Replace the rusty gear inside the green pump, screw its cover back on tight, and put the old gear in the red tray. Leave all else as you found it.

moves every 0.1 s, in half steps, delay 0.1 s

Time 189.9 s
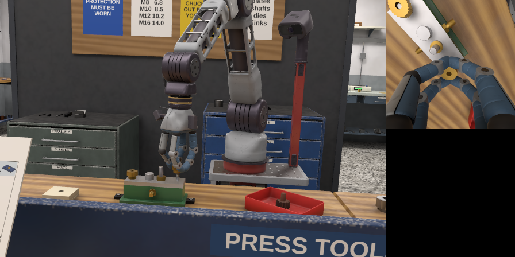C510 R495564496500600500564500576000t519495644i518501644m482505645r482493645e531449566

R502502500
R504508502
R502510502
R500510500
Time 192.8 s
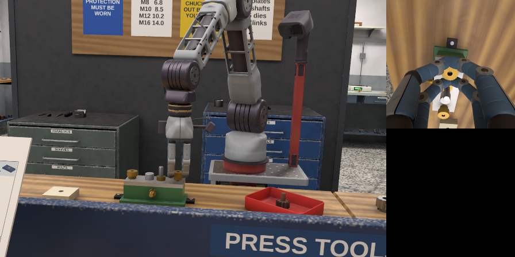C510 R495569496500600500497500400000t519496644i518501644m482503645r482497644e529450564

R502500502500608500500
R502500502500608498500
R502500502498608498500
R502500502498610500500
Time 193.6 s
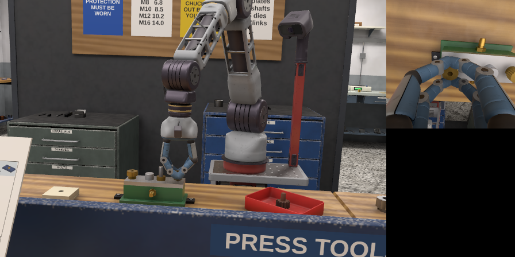C510 R494569496500600500400500508000t519496644i518501644m482503645r482497644e529450564

R502500500500610500500
R502500498498608500500
R502500498498608500500
R502500498500610500500i500486493
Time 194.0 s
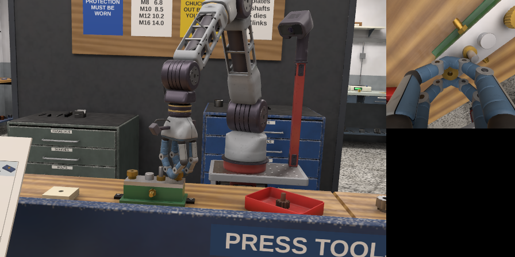C510 R495569496500600500437500578000t519496644i518501644m482503645r482497644e529450564

R502500498500606500500
R502500498500590500500
R500500498498570500500
R500500498498540500500
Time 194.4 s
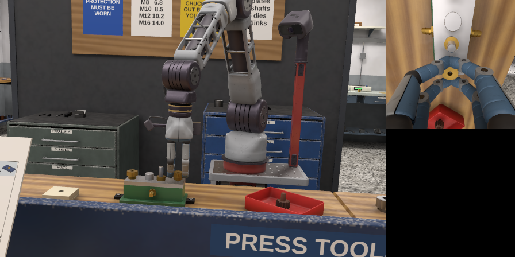C510 R495569496500600500508500600000t519496644i518501644m482503645r482497644e529450564

R500500498500514500500
hold
hold
R500500500500500500500
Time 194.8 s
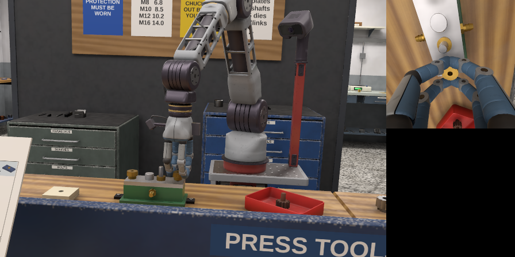C510 R495569496500600500526500596000t519496644i518501644m482503645r482497644e529450564

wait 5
Ri500487493
Rt499507496i500488493m500485492
Rt499506496m500486492r500513493
Rt499504496i500492494m500490493r500509494
R500500498500496500500t499496499i500503499m500501498r500499498
R500496498500492500500t499488502i500515503m500513502r500487502
R500490498500488500500t499486503i500518504m500516503r500484503
R500484500500472500500t500488503i500517504m500516503r500484503
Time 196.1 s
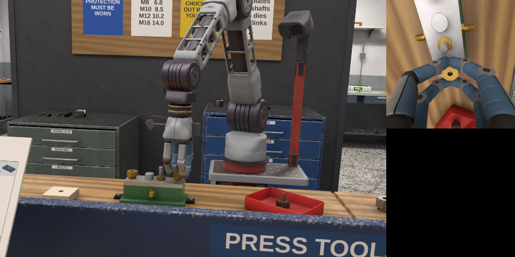C510 R495569496500600500523500597000t519491643i518505644m482506644r482494643e529450564

R500480500500452500500t500496501m500509502r500492502
R500482500500426500500t500501501i500501501m500502501r500499501
R500490500500402500500t500503500i500497500m500498500r500502500
R500496502500388500500
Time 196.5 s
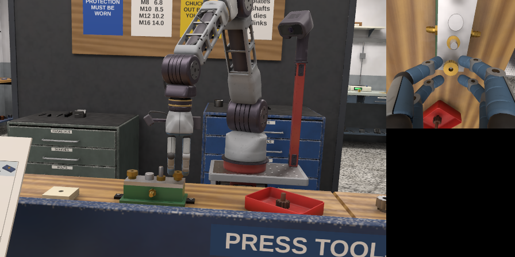C510 R495565496500600500497500600024t519480646i518520647m482520647r482480647e530449566

R500498502500384500500t500502500i500497499m500497500r500502500
R500500500500384502500r500502500
R500500500500384502500m500498500r500502500
R500500500500384500500t500501500i500499500
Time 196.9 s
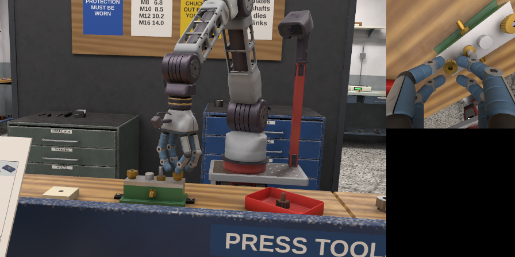C510 R495564496500600500424500565017t518484646i518517647m482517647r482483647e531449566

R500500500500384500500i500499500r500501500
R500500500500382500500m500499500r500501500
R500498500502382500500t500501500i500499500r500501500
R500500500502384502500m500499500
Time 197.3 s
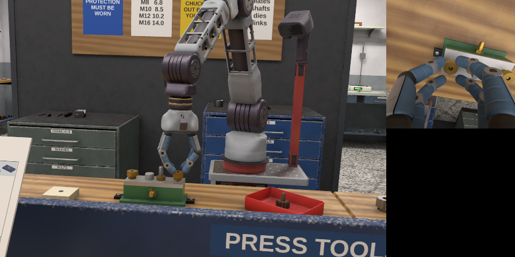C510 R495564496500600500404500473015t518485646i518516647m482516647r482484647e531449566

R500500500500384500500
R500500500500384500500
R500500500500384500500
R500500500500382500500
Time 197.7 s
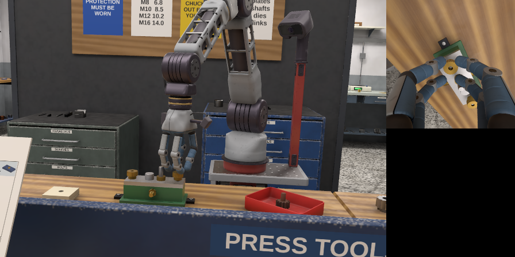C510 R495564496500600500459500409014t518486646i518515647m482515647r482485647e531449566

R500500500500382500500
R500500500500384502500
R500498500500384502500
R500498500502384500500
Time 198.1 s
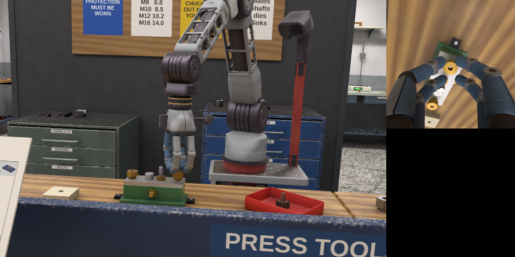C510 R495564496500600499543499410014t518486646i518515647m482515647r482485647e531449566

R500500500502384500500
R500500500500382500500
R500500500500382500500
R500500500500384502500
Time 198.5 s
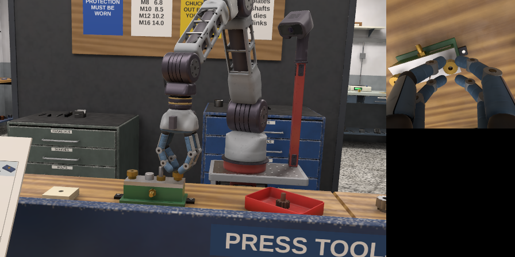C510 R495564496500600500597499475014t518486646i518515647m482515647r482485647e531449566

R500502500500384502500
R500506500500396500500
R500516500502418500500
R500518500500444500500
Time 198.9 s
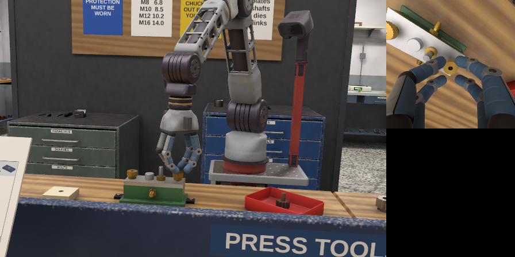C510 R495565496500600500583500555014t518486646i518515647m482515647r482485647e530449566

R500516500500466500500
R500510500500482500500
R500506500
hold
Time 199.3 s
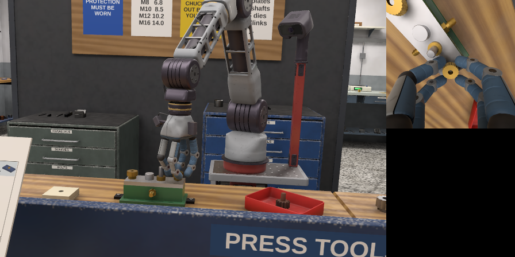C510 R495568496500600500563500578014t518486646i518515647m482515647r482485647e530450564

R500500500
Rt500499500m500499500
Rt500503500i500496500m500496500r500504500
Rt500504500i500495500m500495500r500505500
R500500500500502500500t500504500i500495500m500494500r500505500
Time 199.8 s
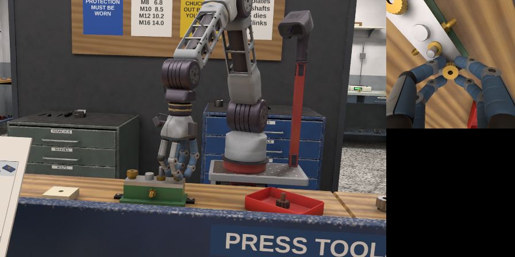C510 R495568496500600500563500578013t518486646i518514647m482514647r482486647e530450564

Rt500504501i500495500m500494500r500505500
R500500500500504500500t500504501i500495500m500494500r500505500
R500500500500508500500t500499500i500494500m500499500r500506500
R500500500500520500500t500504497i500494497m500493496r500506497
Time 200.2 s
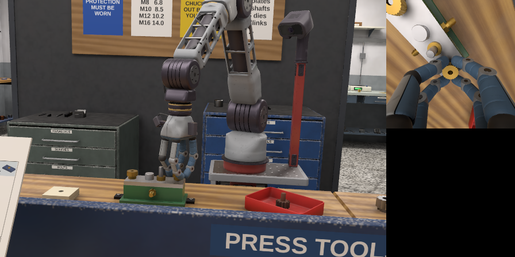C510 R495568496500600500565500576003t519490648i518509647m482508648r482491647e530450564

R500500500500538500500t500511495i500486493m500484492r500514493
R500500500500564500500t500517492i500478487m500476487r500521487
R500498500500590500500t500515493i500479488m500477488r500521488
R500498500500604500500
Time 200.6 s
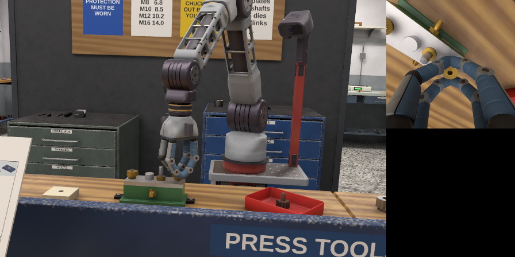C510 R495568496500600500588500548000t519496644i518503645m482502645r482497644e530450564

R498498500500610500500
R498498500500610500500
R500498500498610500500
R500498502498612500500
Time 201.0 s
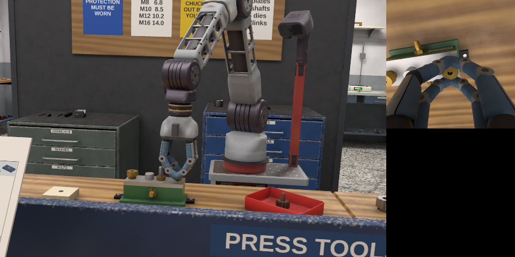C510 R495568496500600500595500469000t520496644i518503645m482502645r482497644e530450564

R500498502500612500500
R500498502500610498500
R500498502500610498500i500481489
R500498502500612500500
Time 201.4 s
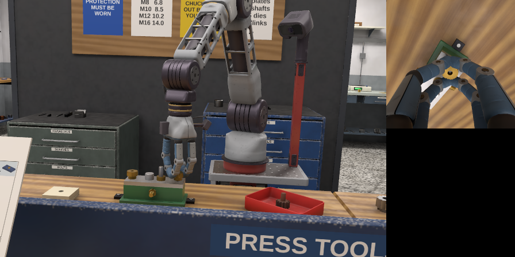C510 R495568496500600500550500414000t520497644i518503645m482502645r482497644e530450564

R500498502500612500500t499511494
R500498502500610500500
R502498502500610500500
R502498502500610500500
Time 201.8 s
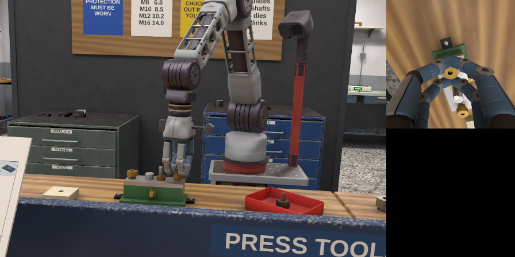C510 R495568496500600500461500408000t520497644i518503645m482503645r482497644e530450564

R502498502498610498500
R502498500498612498500
R502498500500612500500
R502498500500610500500r500518490
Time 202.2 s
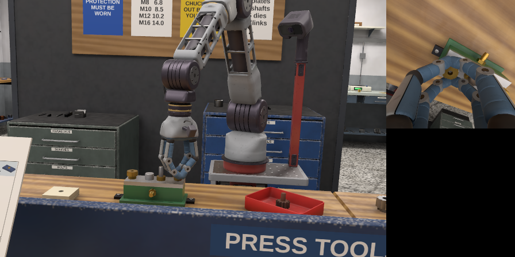C510 R494568496500600500406500467000t520497644i518503645m482503645r482497644e529450564

R502498500500610500500
R502498500498610500500
R502498500498610500500
R502498500500612500500
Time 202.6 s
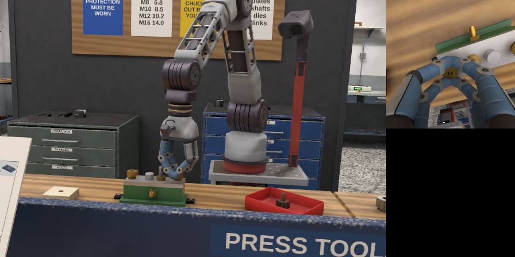C510 R495568496500600500412500547000t520497644i518503645m482503645r482497644e530450564

R502498498500612498500
R500498498498610500500
R500498500498610500500
R500498498500600500500
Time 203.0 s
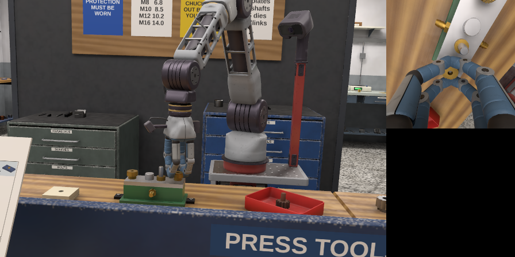C510 R495568496500600500465500594000t520497644i518503645m482503645r482497644e530450564

R500498498500582500500
R500498498500552500500
R500498500500522500500
hold
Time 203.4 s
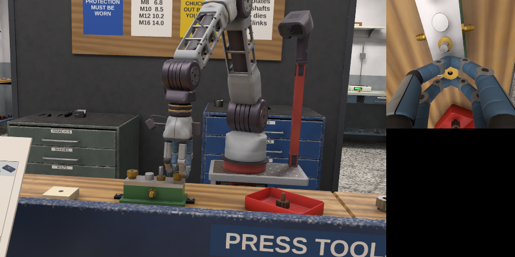C510 R495569496500600501525499597000t520497644i518503645m482503645r482497644e529450564

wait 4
R500496498
hold
hold
R500496500498498500500i500482490
R500494500500496500500t499505497i500489494m500489493r500510494
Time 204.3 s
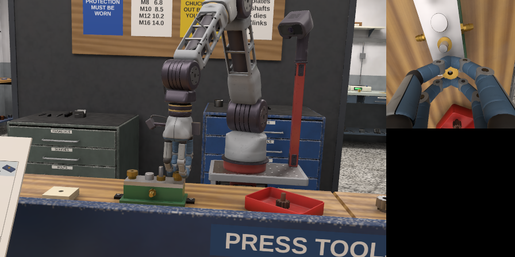C510 R495568496500600501526499597000t520497644i518503645m482503645r482497644e529450564

R500492498500492500500t499495501i500502499m500503499r500498500
R500486498500484500500t499489502i500511501m500512501r500490502
R500478500500464502500t499488502i500511501m500513502r500488502
R500474500500442502500t499490502i500510501m500512502r500489502
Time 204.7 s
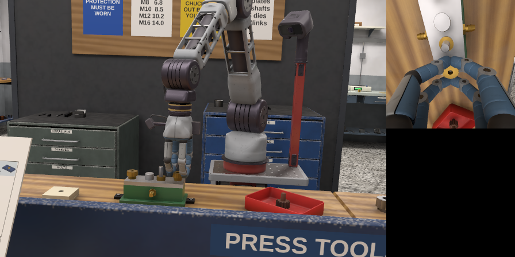C510 R495568496500600500521500598000t520495645i518506645m482504645r482495645e530450564

R500484500500416500500t499496501i500504501m500506501r500495501
R500494502500396500500t499500500i500501500m500501500r500499500
R500498502502386500500t500502500i500499500m500498500r500501500
R500500500502382500500m500498500
